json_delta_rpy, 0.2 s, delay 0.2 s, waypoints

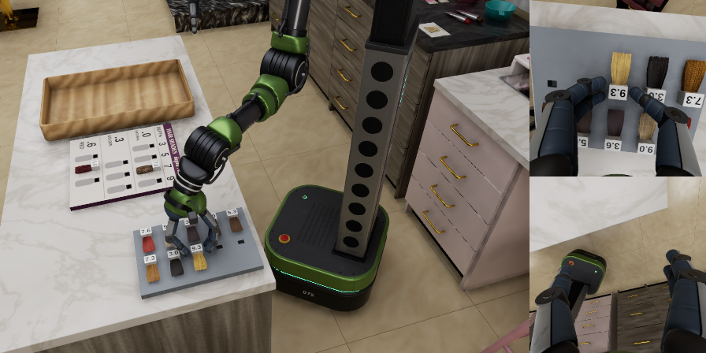R 663 -178 98, 2 1 -100, 47 -88 0, 126, tips 0 -75 146, 12 74 147, -12 74 147. L 143 772 33, -23 20 -95, 77 64 -5, 32, tips 0 25 145, 12 -24 146, -12 -24 146. Base. Camera -258 1334 845, 29 -69 -67, -92 -38 0

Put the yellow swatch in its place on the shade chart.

{"right": {"position": {"x": -0.1, "y": 0.2, "z": 0.0}, "rotation": {"roll": 0.0, "pitch": -0.1, "yaw": 0.0}}, "left": {"position": {"x": 0.2, "y": -0.8, "z": -2.2}, "rotation": {"roll": -0.1, "pitch": -0.1, "yaw": 0.0}, "grip": 0.18, "thumb": {"thumb_x": 0.0, "thumb_y": -5.0, "thumb_z": 0.0}, "index": {"index_x": 0.0, "index_y": 5.0, "index_z": 0.0}, "middle": {"middle_x": 0.0, "middle_y": 4.0, "middle_z": 0.0}}, "base": {"forward": 0.1, "left": 0.4, "turn_left": 0.0}}
